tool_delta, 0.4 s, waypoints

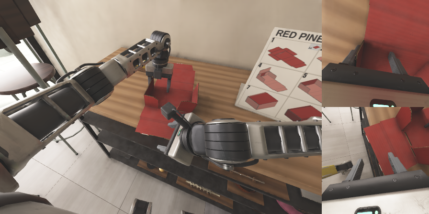R 19 345 200, -40 78 48, 44 -30 85, 66. L -7 378 478, -2 100 -5, 98 1 -20, 73. Base. Head 11 47. Camera 1253, 0 73 68, 100 0 0

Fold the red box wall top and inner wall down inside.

R471450542503513471504 L499499519504498499501 B500500500
